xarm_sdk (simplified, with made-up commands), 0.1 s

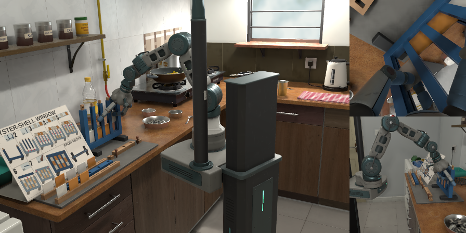R 630 94 971, 47 17 -87, 81 30 50, 0, tips 0 5 148, 126 0 136, 0 20 158, -127 0 135. Base. Camera -1015 1099 1548, 73 -62 -30, -66 -75 -4
arm.set_servo_cartesian([630.0, 93.8, 971.0, 150.0, 0.3, 110.0])
arm.set_gripper_position(0)
arm.move_thumb(0.0, 5.3, 147.9)
arm.move_index(126.1, 0.0, 135.6)
arm.move_middle(0.0, 19.6, 158.2)
arm.move_ring(-126.6, 0.0, 135.3)
base.move(0.0, 0.0, 0.0)

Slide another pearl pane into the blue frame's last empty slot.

arm.set_servo_cartesian([629.3, 93.2, 937.0, 149.9, 0.3, 110.0])
arm.move_thumb(0.0, 8.6, 145.5)
arm.move_index(125.7, 0.0, 136.1)
arm.move_middle(0.0, 11.1, 154.6)
